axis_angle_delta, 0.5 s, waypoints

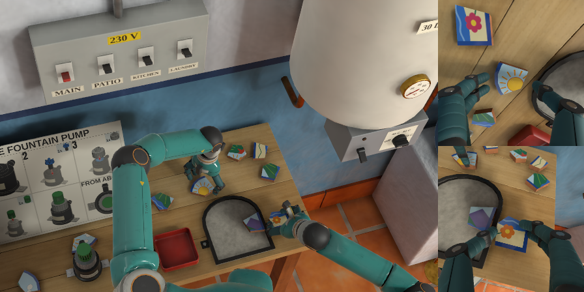R 476 -48 49, 52 39 -76, 72 -68 15, 43, tips 0 -31 145, 12 21 145, -12 36 147. L 542 193 41, -1 1 -100, -44 -90 0, 72, tips 0 45 146, 12 -44 147, -12 -44 146. Base. Camera -474 58 1811, 55 6 -84, 21 -97 7

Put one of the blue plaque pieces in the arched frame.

right position: -6.1 4.5 -0.4; rotation: 0.00 0.00 1.00 0.5; gripper: 2.8; thumb: 0.0 1.1 -0.3; index: 0.0 0.1 0.0; middle: 0.0 -1.7 -0.3
left position: 0.0 0.0 0.0; rotation: -0.11 0.99 0.00 0.5; gripper: 7.3; index: 0.0 0.0 0.0; middle: 0.0 0.0 0.0
base: 0.0 0.0 0.0
